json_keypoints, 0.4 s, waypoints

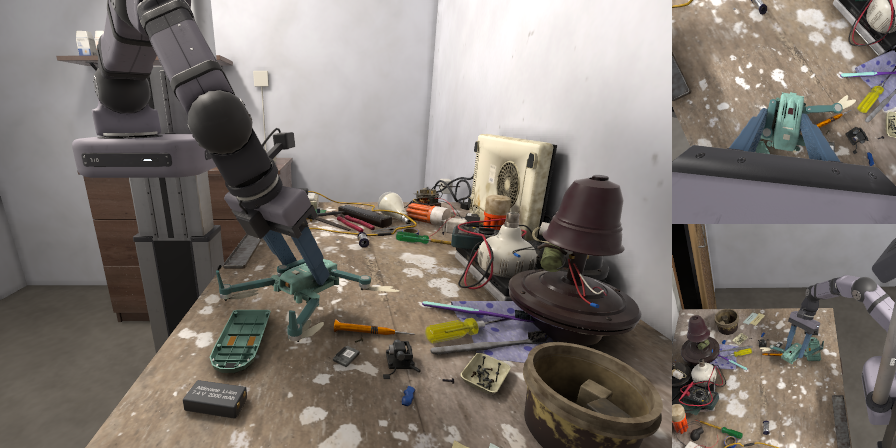R 351 421 847, -40 30 -87, 62 79 -2, 61. Camera 885 477 1095, -95 -1 -30, -1 100 0
{"arm": {"points": [399.2, 385.2, 950.6, 326.2, 389.0, 847.2, 376.4, 452.7, 845.9]}}

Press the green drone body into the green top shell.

{"arm": {"points": [434.9, 358.2, 948.7, 366.2, 336.4, 846.3, 382.4, 406.2, 845.7]}}
